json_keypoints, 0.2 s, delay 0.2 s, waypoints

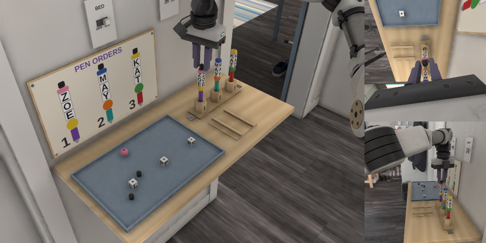R 701 37 171, 0 0 -100, 98 18 0, 21. Camera 170 684 670, 52 -56 -65, -73 -68 -1
{"arm": {"points": [700.1, 37.3, 290.7, 680.2, 33.7, 170.6, 720.8, 41.1, 170.8]}}

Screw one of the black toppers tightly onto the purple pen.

{"arm": {"points": [700.9, 38.1, 292.6, 692.0, 19.4, 172.7, 709.7, 56.6, 172.6]}}
